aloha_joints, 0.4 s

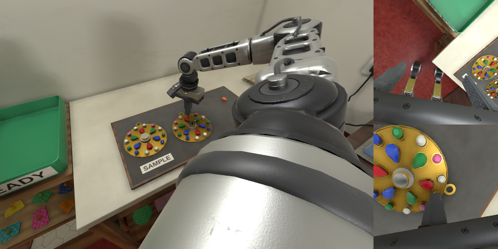R joints 64 92 -85 97 88 -68 -84, 331 -515 818, 2 0 -100, 100 -1 2, 0. L joints 110 6 -86 70 -73 102 -114, 460 -10 1091, 0 0 -100, 0 -100 0, 110. Torso joints 375. Base. Head -60 45. Camera 78 -67 1251, 36 -61 -70, -87 -50 0
[1.920, 0.110, -1.508, 1.214, -1.275, 1.782, -1.995, 1.00, 1.112, 1.607, -1.477, 1.689, 1.541, -1.189, -1.473, 0.00, 0.375, 0.000, 0.000, 0.000, -1.047, 0.787]

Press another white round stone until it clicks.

[1.922, 0.101, -1.509, 1.200, -1.274, 1.786, -2.000, 1.00, 1.108, 1.601, -1.478, 1.685, 1.546, -1.204, -1.476, 0.00, 0.373, 0.000, 0.000, 0.000, -1.045, 0.787]
